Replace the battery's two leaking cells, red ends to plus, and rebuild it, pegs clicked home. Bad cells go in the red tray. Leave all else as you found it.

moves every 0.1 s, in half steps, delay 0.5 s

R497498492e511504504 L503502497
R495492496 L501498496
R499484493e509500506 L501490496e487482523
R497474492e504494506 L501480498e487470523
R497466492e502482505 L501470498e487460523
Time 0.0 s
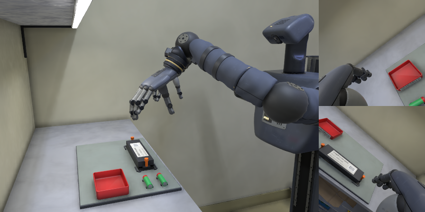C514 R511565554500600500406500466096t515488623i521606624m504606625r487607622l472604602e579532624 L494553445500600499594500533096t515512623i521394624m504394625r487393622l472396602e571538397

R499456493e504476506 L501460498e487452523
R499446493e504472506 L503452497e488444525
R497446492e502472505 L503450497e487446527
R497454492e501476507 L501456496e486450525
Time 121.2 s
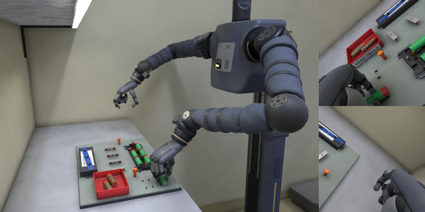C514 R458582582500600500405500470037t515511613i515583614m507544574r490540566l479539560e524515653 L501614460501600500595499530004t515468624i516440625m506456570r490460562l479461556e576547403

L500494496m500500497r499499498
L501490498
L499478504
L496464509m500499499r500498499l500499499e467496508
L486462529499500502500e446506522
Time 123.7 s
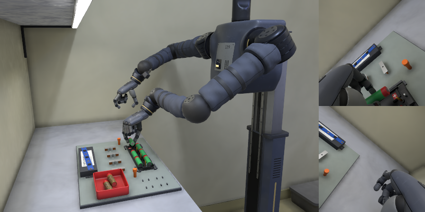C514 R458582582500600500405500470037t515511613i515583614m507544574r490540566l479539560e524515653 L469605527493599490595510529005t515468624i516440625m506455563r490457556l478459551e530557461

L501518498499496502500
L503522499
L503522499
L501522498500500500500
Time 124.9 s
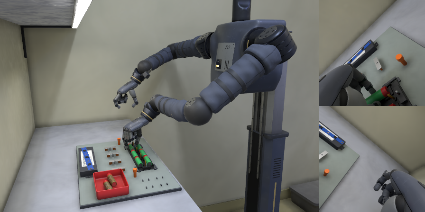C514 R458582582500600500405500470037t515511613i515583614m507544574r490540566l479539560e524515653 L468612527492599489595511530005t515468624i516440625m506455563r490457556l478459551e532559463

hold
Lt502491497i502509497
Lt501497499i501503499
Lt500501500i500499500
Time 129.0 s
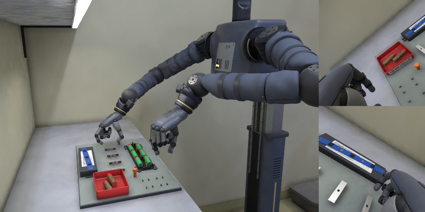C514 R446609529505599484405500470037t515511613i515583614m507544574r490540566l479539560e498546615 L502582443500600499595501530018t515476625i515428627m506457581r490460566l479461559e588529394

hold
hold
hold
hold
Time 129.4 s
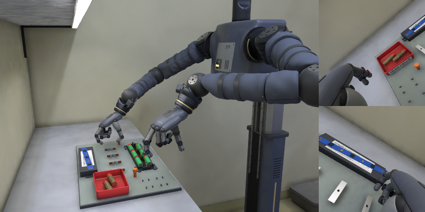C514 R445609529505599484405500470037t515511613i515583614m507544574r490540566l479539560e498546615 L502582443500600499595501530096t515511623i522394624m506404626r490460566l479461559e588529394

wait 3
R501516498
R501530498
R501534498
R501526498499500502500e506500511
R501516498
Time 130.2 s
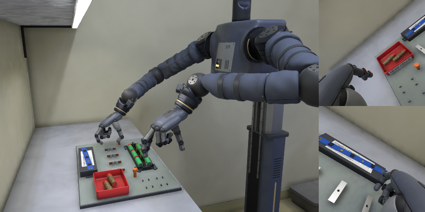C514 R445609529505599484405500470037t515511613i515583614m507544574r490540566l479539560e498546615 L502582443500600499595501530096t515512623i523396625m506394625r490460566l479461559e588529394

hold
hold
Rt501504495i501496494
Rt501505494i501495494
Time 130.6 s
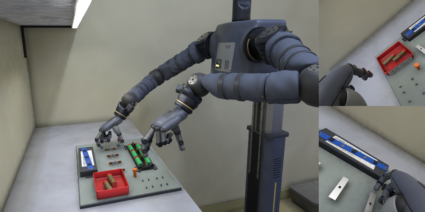C514 R445614529505598484405500470037t515511613i515583614m507544574r490540566l479539560e498548614 L502582443500600499595501530096t515512623i523396625m506394625r490460566l479461559e588529394

Ri501495495
Rt500504498i500496499
Rt500504499i500495500
Rt501505499i501495500
Rt500501499i500498499
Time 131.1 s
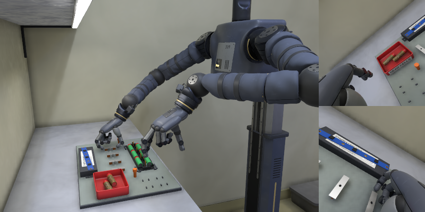C514 R445616529505598483405500470033t516513610i516580610m507544574r490540566l479539560e498548614 L502582443500600499595501530096t515512623i523396625m506394625r490460566l479461559e588529394

Rt500504499i501496498m500500497r500500497l500500498
Rl501500497
Ri501495498m500500497r500500497
Rm500500497r500500497l501501497
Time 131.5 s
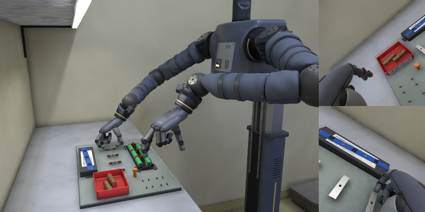C514 R445615529505598483405500470028t516517607i516576608m507544574r490540566l479539560e498548614 L502582443500600499595501530096t515512623i524396625m506394625r490460566l479461559e588529394

hold
Rm500500497r500500497l500500498
Rm500500497r500500497l500500498
hold
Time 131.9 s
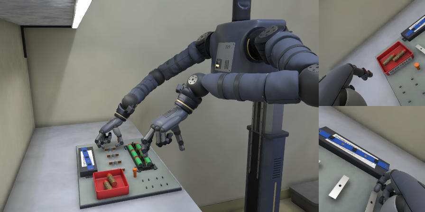C514 R445616529505598483405500470028t517517607i516577608m507544572r490540564l479539557e498548614 L502582443500600499595501530096t515512623i524396625m506394625r490460566l479461559e588529394

Rm500500497r499501498l500501498
Lt500488501i500507500m500507500
R501498498 Lt500485501i500512500m500512500
R501492498r500501499 Lt500492501i500512500m500512500
R501488498 Lt500495500i500504500m500505500
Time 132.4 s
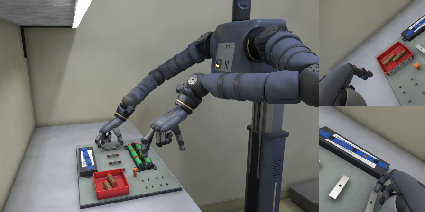C514 R445616529505598483405500470028t517517607i516576608m507544568r491540560l479540554e498548614 L502582443500600499595501530096t515512623i524396625m506394625r490460566l479461559e588529394

R504482500 Li500502500m500505500
R512470503 Lt500494500i500502500m500501500
R528464505 Lt500498500i500502500m500502500
R555470513 Lm500502500
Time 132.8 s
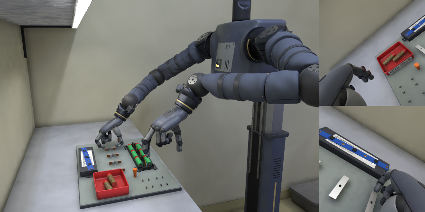C514 R445615529505598483405500470028t517517607i516576608m507544565r490541558l478541553e498548614 L502582443500600499595501530080t515500624i523406625m506403625r490460566l479461559e588529394

R578484520 Lt500501500
R587494524 L503502497
R580502521e534488555
R559508515e526488543
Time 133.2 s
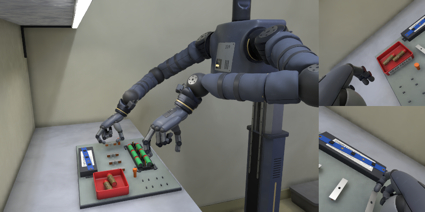C514 R447609530505598483405499470028t517517607i516576608m507544565r490542558l479541552e498547616 L502582443500600499595500530072t515496624i523409625m506408625r490460566l479461559e588529394

R536512508501500498500e520490532
R517508500
hold
hold
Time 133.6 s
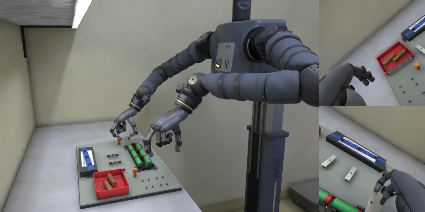C514 R463606535504598483405499470028t517517607i516576608m507544565r490542558l479541552e503546625 L502582443500600499595501530071t515496624i523410625m506410625r490460566l479461559e588528394

hold
hold
hold
L501506496
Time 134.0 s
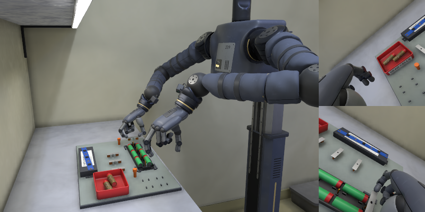C514 R470607537505598483405500470028t517517607i516576608m507544565r490542558l479541552e506545628 L502582443500600499595501530071t515496624i523410625m506410625r490460566l479461559e588529393

hold
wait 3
R501504498497498503500
R501506498
R503506499
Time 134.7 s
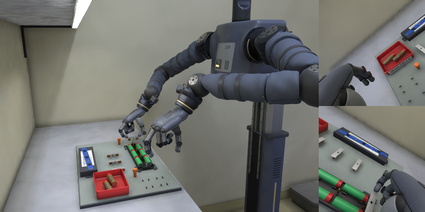C514 R470607537505598483405500470028t517517607i516576608m507544565r490542558l479541552e506545628 L502582443500600499595501530071t515496624i523410625m506410625r490460566l479461559e588529393

R501506498
R500508496
hold
R501506498
R501506498
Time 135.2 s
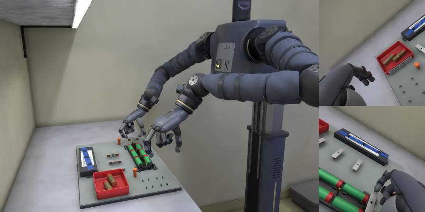C514 R470607537504598482405498469028t517517607i516576608m507544565r490542558l479541552e507546629 L502582443500600499595501530071t515496624i523410625m506410625r490460566l479461559e588529393

R501508498
R501510498
R501512496
R503512497
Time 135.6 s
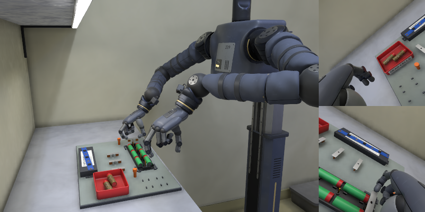C514 R470608537504598482405498469028t517517607i516576608m507544565r490542558l479541552e507546629 L502582443500600499595501530071t515496624i523410625m506410625r490460566l479461559e588529393

R503514497
R501514498
R501512498
R501512496
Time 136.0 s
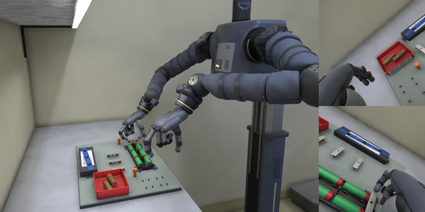C514 R470610537504598482405498469028t517517607i516576608m507544565r490542558l479541552e507547629 L502582443500600499595501530071t515496624i523410625m506410625r490460566l479461559e588529393

hold
hold
R501502498
hold
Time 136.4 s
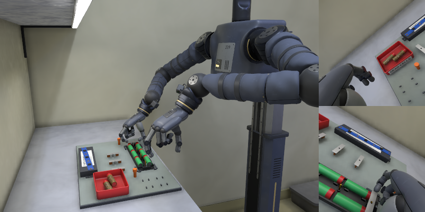C514 R470612537504598482405498469028t517517607i516576608m507544565r490542558l479541552e508548628 L502582443500600499595501530071t515496624i523410625m506410625r490460566l479461559e588529393

Rt499503499i501496499r500501500
Rt499501500i500498500
Rt500499500i500501500r500499500
Rt500498500i499502500r500499500
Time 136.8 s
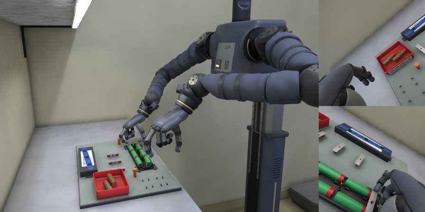C514 R470614537504598482405498469028t517517607i516576607m507544565r490542558l479541552e508548628 L502582443500600499595501530071t515496624i523410625m506410625r490460566l479461559e588529394

Rt500496502i499504503
Rt499495505i499505506m500500503r500500502l500500502
Rm500500506r500498503l500499504
Rm500500506r500499506l500499503
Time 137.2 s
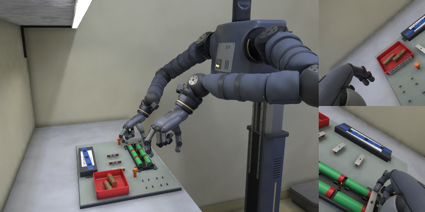C514 R470614537504598482405498469028t516517607i516577608m507544565r490542558l479541552e508548628 L502582443500600499595501530071t515496624i523410625m506410625r490460566l479461559e588529394

R501500496m500500506
R500484496l500500502
R497466492r500500502
R481468473r500500502
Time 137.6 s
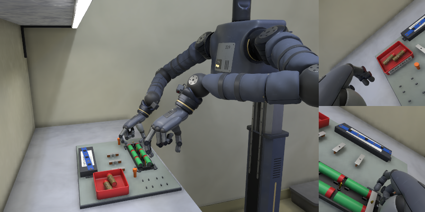C514 R470614537504598482405498469035t516513610i515582612m507544566r490541559l478541553e508548628 L502582443500600499595501530071t515496624i523410625m506410625r490460566l479461559e588529393

R465480452m500500501l500500502
R451490433e467500454
R444498426503502499500
R445504426l501499501
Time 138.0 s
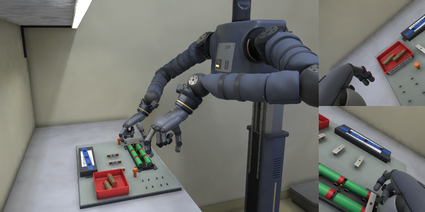C514 R470611537504598482405498469036t515512612i515582614m507544573r490540564l478540557e508548628 L502582443500600499595501530071t515496624i523410625m506410625r490460566l479461559e588529393

R451506433503502499500
R464512451
R478516470 L501502498
R491514486
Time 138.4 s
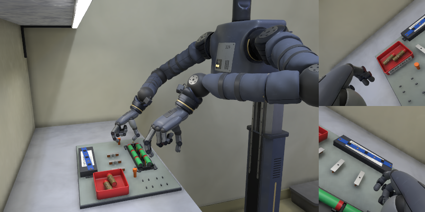C514 R461606526504598482405498469036t515512612i515582614m507544574r490540566l478540559e501548620 L502582443500600499595501530071t515496624i523410625m506410625r490460566l479461559e588529394

hold
hold
hold
hold
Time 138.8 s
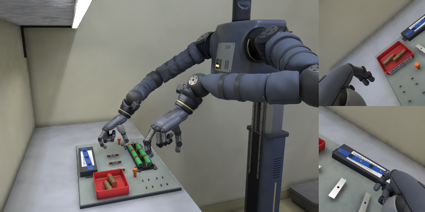C514 R452608513505599484405500470036t515512612i515582614m507544574r490540566l479539560e495550604 L502582443500600499595501530071t515496624i523410625m506410625r490460566l479461559e588529393

R501516498
R501530498500498500500
R501532498
R501526498
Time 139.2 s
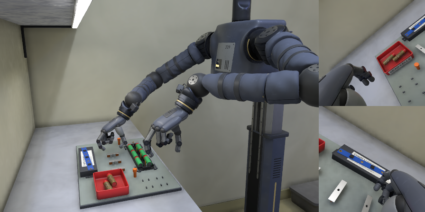C514 R451609512505599484405500470036t515512612i515582614m507544574r490540566l479539560e495551602 L502582443500600499595501530071t515496624i523410625m506410625r490460566l479461559e588529394

R501516496
R501508496
hold
hold
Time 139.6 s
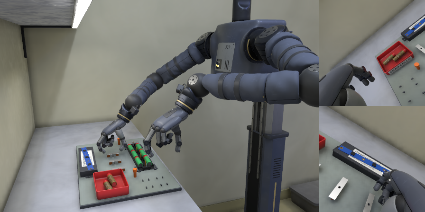C514 R451613512505599484405500470036t515512612i515582614m507544574r490540566l479539560e496553602 L502582443500600499595501530071t515496624i523410625m506410625r490460566l479461559e588529394

Rt501504495i501496494
Rt501505495i501495494
Ri501496495
Rt500505498i500496499
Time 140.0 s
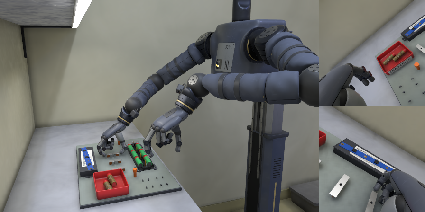C514 R451616512505599483405500469036t515512612i515582614m507544574r490540566l479539560e496554601 L502582443500600499595501530071t515496624i523410625m506410625r490460566l479461559e588529394

Rt500505499i500495500
Ri500498500
Rt500502499i500497499m500500499l500500499
Rt500504499i501496498m500500497r500500497l500500497
Ri501495498l501500497
